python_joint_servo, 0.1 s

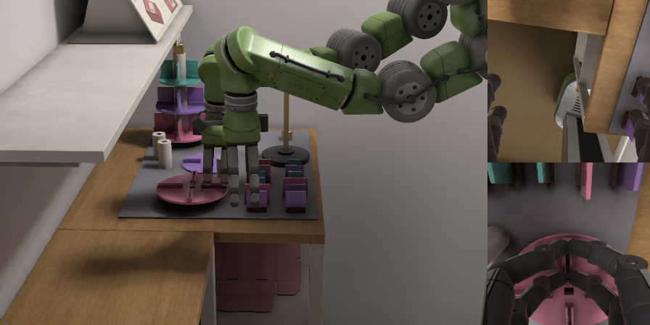R joints -36 28 24 45 140 115 74, 536 124 56, 5 1 -100, -22 97 0, 0, tips 18 -6 144, 18 6 144, -18 6 145, -18 -9 145. L joints 17 -32 83 60 122 145 -147, 431 301 134, 0 0 -100, 30 -95 0, 126, tips 18 74 147, 18 -74 147, -18 -74 147, -18 74 147. Torso joints 743. Base. Camera 88 1607 721, 23 -90 -37, -97 -25 -1
right.servo_j([-0.625, 0.496, 0.417, 0.782, 2.452, 2.014, 1.299])
right.gripper.move(0.000)
right.move_thumb(0.018, -0.006, 0.144)
right.move_index(0.018, 0.006, 0.144)
right.move_middle(-0.018, 0.006, 0.145)
right.move_ring(-0.018, -0.009, 0.145)
left.servo_j([0.289, -0.550, 1.453, 1.041, 2.136, 2.531, -2.561])
left.gripper.move(0.126)
left.move_thumb(0.018, 0.074, 0.147)
left.move_index(0.018, -0.074, 0.147)
left.move_middle(-0.018, -0.074, 0.147)
left.move_ring(-0.018, 0.074, 0.147)
torso.move(0.743)
base.move(0.000, 0.000, 0.000)

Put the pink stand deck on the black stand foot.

right.servo_j([-0.621, 0.432, 0.547, 0.828, 2.366, 2.170, 1.161])
right.move_thumb(0.018, 0.014, 0.132)
right.move_index(0.018, -0.025, 0.123)
right.move_middle(-0.018, -0.027, 0.122)
right.move_ring(-0.018, 0.025, 0.121)
left.servo_j([0.288, -0.553, 1.454, 1.043, 2.135, 2.531, -2.560])
